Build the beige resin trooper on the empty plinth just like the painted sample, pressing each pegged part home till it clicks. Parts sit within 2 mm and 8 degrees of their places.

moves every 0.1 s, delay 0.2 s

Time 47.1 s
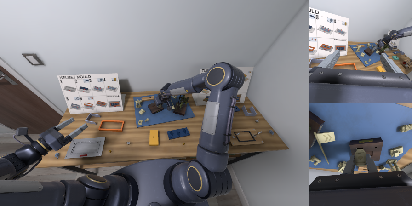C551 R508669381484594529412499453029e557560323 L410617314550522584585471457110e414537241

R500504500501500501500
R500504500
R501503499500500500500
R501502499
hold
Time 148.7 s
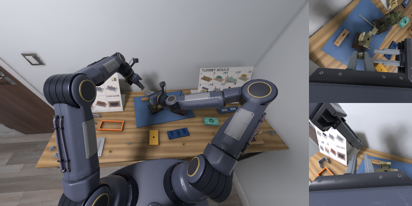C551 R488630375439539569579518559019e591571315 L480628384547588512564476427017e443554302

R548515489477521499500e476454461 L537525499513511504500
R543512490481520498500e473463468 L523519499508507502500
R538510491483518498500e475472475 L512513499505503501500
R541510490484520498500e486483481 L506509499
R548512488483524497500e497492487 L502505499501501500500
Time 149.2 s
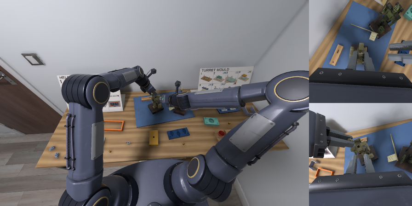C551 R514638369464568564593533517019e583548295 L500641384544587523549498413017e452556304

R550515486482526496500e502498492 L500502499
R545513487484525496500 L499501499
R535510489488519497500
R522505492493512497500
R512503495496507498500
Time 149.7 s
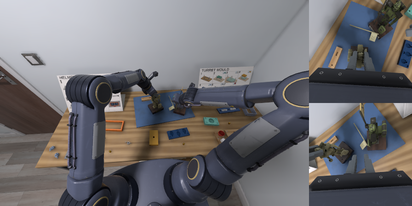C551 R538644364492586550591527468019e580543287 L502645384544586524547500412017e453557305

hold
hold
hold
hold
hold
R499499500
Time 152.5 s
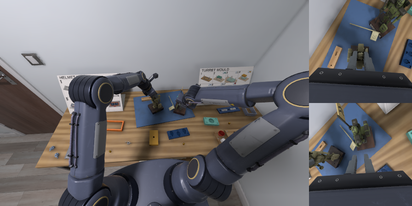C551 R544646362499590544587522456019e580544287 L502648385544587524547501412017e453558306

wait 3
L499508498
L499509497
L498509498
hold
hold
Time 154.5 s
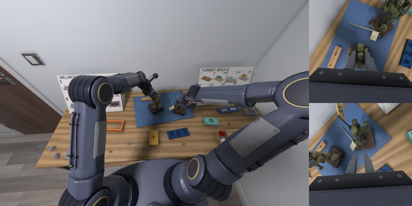C551 R544646362499590544587522456019e580544287 L502648384544587524547500412026e453558306

L499499499
L498495498
R497498499500500500503 L496488497
R494497499499500499500 L493480496500499501500
R485494499498497498500 L489472495501495503500
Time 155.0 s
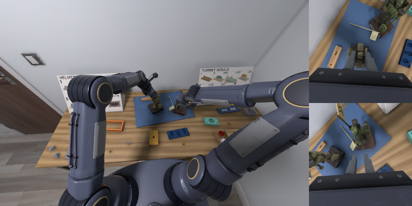C551 R544646362499590544587522456019e580544287 L501647384544587523547500412026e453558306

R472489499497494497500 L484465493502491505500
R459484501495492496500 L474464489504487507500
R451481505494491495500 L463471484505484509500
R452483514493489495500 L454482479505483509500
R460488525493489495500 L448493476506483509500
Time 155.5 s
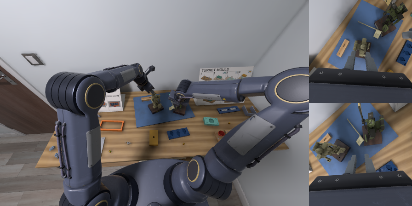C551 R530641363500592538592515463022e578545292 L492631381532589533560508420026e454548294

R470493538493489496500 L452499479506485508500
R478497549493488496500 L465500484504489506500
R487503553493488496500 L479500489502493504500
R494509549494489497500 L490501494
R505519541494489497500
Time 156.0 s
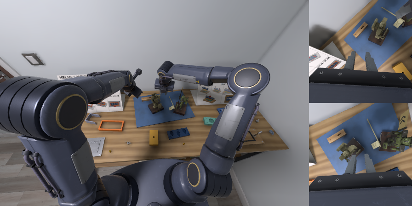C551 R513636382502597525598503483022e570557315 L470628371510588547576523439026e454537276

R516530529494488497500
R526539520494488497500 L500499499
R532545514494488498500
R533547511494489498500
R530546509494490498500
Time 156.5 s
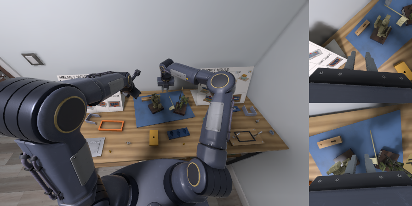C551 R520652400503599512600497505022e565575331 L469628370509588547577524441026e455537274

R524540507495492499500
R516532504497495499500
R508521502499497499500
R503510501
R501503500
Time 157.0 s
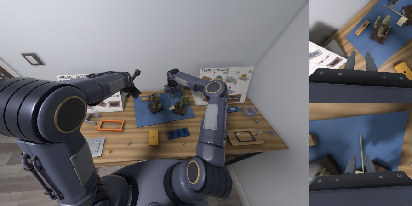C551 R533673404504600503598496520022e569591337 L468628370508588547577524441026e455537274

hold
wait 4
R499498498
hold
hold
R500499499
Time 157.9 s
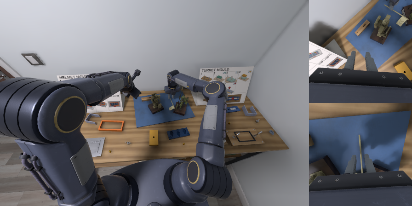C551 R533675404504600504598495520022e569593337 L468628370509588547577524441026e455537274

hold
R500500499
R500503499500501502500
R501507499499501503500
R501514499499501503500
R501519499499501503500
R501516499499501502500
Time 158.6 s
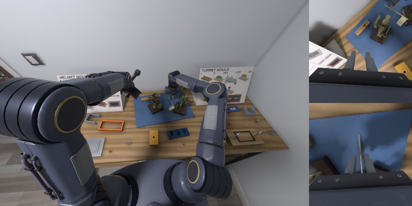C551 R534677404501600503598498519022e570594337 L468628370509588547577524441026e455537275

R500510499
hold
hold
R499499499500500500478
hold
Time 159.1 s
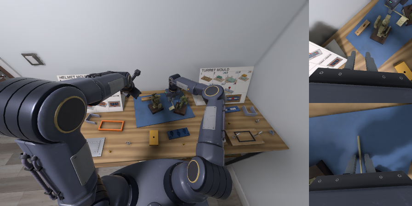C551 R534684404499600501598501518022e570599338 L468628370509588547577524441026e455537274

hold
hold
hold
hold
hold
hold
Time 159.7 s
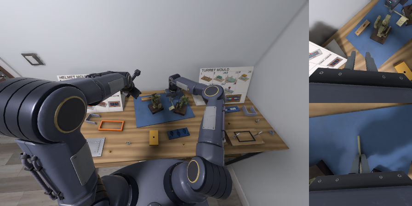C551 R534684404499600501598501518004e570599338 L468628370509588547577524441026e455537274

R498496498 L502498497502503500487
R496493498 L506496495503508499500
R491486497 L511492492505516499500
R488478497500502501500 L516489490509523499500
R488467496499506503500 L519488487512528499500
R490458494498510506500e500479495 L521487486513530499500
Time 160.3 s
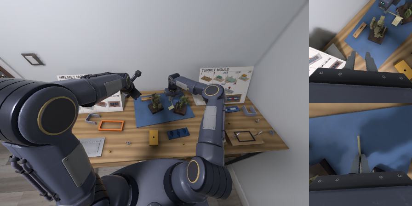C551 R532681404499600501598501518004e570597338 L471626368515586549569526433021e450536273

R492447494496516508500 L523485486516530499500
R494440493494520510500 L523485485518529499500
R495436493493521511500 L522485485519528499500
R496438492492521510500 L521485486521527499500
R494443486491521510500 L522484485523527500500e456518508
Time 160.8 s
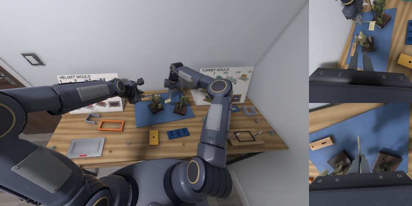C551 R527657401487599498599513495004e571585334 L483620362544571554527547416013e428536269

R491453477490521510500 L522485485523525500500e458522512
R490469462489521510500 L523489489521520500500e461527519
R488484451489520509500e533486474 L521493494518515499500e466530524
R488494451490517508500e535496477 L518497499511509499500e480524524
R489498458491513507500e530503483 L515501503506505499500e492517521
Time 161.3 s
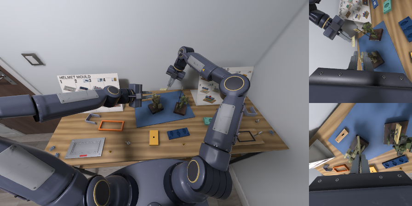C551 R524631391467594491585526454004e578574326 L495613355568550553493577436013e407546274

R493500474494507504500e518507491 L510502503e499509514
R496500486497504502500e510507497 L504502502
hold
L500500499
hold
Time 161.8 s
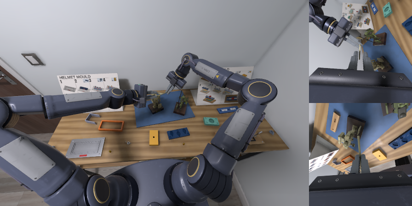C551 R519629374456589487571526435004e590574317 L501613356573544552489583446013e402553282

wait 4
R500500499
hold
hold
hold
L503500500
L506502503499499500500
L510504506
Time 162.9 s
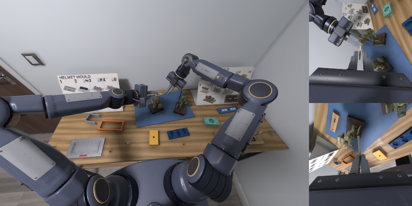C551 R519629374456589487571526435004e591574318 L501613357573544552489583446013e402553282

L512506508499499500500
L510506507499499500500
L507503504
R500499498 L503500501
hold
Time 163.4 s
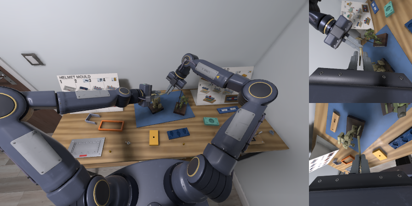C551 R519629374456589487571526435004e591574317 L506616360573545552489582444013e406554288

hold
L499500499500500500487
hold
hold
hold
hold
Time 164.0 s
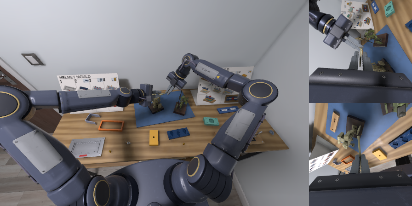C551 R519629374456589487571526435004e591574317 L507616361573545552489582444004e407555289

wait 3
R499499499500500500511
hold
hold
R500499499
R501498499
